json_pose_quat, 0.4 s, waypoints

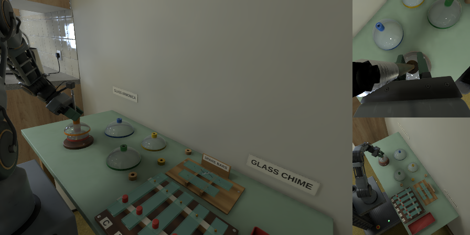R 370 325 135, 58 -47 -67, -63 -77 0, 28. Camera 84 -444 439, 73 58 -36, 64 -76 8
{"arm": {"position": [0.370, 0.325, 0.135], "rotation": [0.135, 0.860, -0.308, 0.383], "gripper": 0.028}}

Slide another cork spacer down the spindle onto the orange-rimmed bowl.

{"arm": {"gripper": 0.049}}
